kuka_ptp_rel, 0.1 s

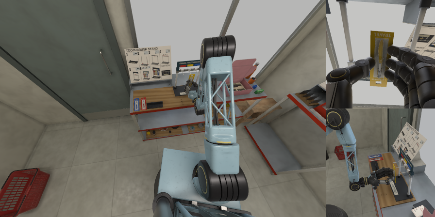R joints -9 53 -11 128 -13 -96 -82, 786 68 166, 96 28 5, -28 96 -1, 21, tips 0 -23 175, 30 22 177, 0 21 178, -30 20 177. Torso joints 542. Base. Camera 12 213 843, 57 8 -82, 14 -99 0

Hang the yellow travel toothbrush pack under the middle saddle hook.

PTP_REL {A1 -0.19, A2 0.22, A3 -0.32, A4 -0.81, A5 -0.50, A6 0.54, A7 -0.16}
GRIP(5.9)
